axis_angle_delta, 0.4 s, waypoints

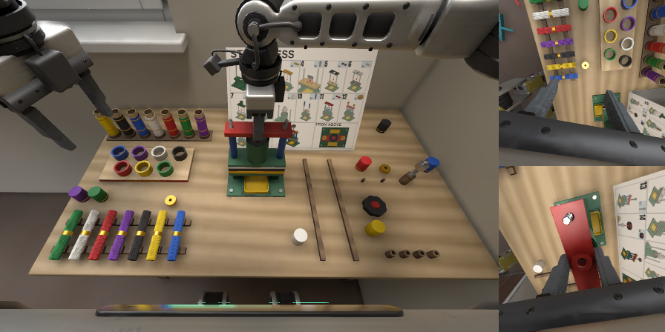R 442 -19 216, 0 -1 -100, 100 -1 0, 38. L 351 261 310, 0 0 -100, 94 -34 0, 69. Base. Head 0 55. Camera 112 0 536, 57 0 -82, 0 -100 0

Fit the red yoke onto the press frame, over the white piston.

right position: 0.0 0.0 -0.1; rotation: 0.99 -0.09 -0.05 0.5; gripper: 5.7
left position: 0.0 0.0 0.0
